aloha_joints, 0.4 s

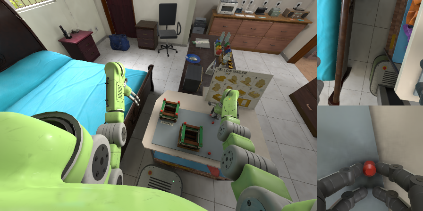R joints 10 48 1 37 148 103 147, 648 -296 27, 0 0 -100, 99 -16 0, 13, tips 18 -15 147, 18 14 147, -18 10 146, -18 -12 146. L joints 21 -17 92 40 115 153 -165, 471 347 212, 0 0 -100, 18 -98 0, 126, tips 18 74 147, 18 -74 147, -18 -74 147, -18 74 147. Torso joints 751. Base. Camera 104 20 788, 56 16 -81, 27 -96 0
[0.368, -0.293, 1.608, 0.692, 2.014, 2.677, -2.883, 1.00, 0.018, 0.074, 0.147, 0.018, -0.074, 0.147, -0.018, -0.074, 0.147, -0.018, 0.074, 0.147, 0.173, 0.834, 0.009, 0.650, 2.579, 1.806, 2.559, 0.10, 0.018, -0.015, 0.147, 0.018, 0.014, 0.147, -0.018, 0.010, 0.146, -0.018, -0.012, 0.146, 0.751, 0.000, 0.000, 0.000]

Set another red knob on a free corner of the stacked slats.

[0.368, -0.294, 1.609, 0.693, 2.014, 2.677, -2.884, 1.00, 0.018, 0.074, 0.147, 0.018, -0.074, 0.147, -0.018, -0.074, 0.147, -0.018, 0.074, 0.147, 0.172, 0.802, 0.042, 0.686, 2.555, 1.856, 2.536, 0.00, 0.018, -0.001, 0.140, 0.018, -0.006, 0.138, -0.018, -0.007, 0.138, -0.018, 0.005, 0.138, 0.751, 0.000, 0.000, 0.000]
